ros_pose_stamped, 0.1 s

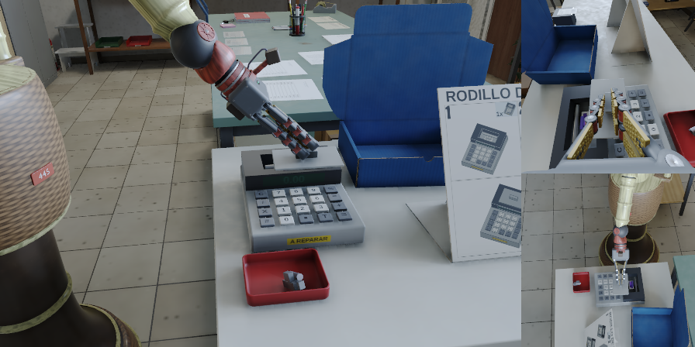R 742 122 145, 66 23 -71, 33 -94 0, 13. Camera 880 -623 489, -26 84 -48, 96 28 -2
pose: {position: {x: 0.7423, y: 0.1220, z: 0.1448}, orientation: {x: -0.912, y: -0.154, z: -0.375, w: 0.065}}
gripper: {position: 0.0127}

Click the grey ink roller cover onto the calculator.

pose: {position: {x: 0.7183, y: 0.1496, z: 0.1415}, orientation: {x: -0.905, y: -0.182, z: -0.382, w: 0.055}}
gripper: {position: 0.0000}
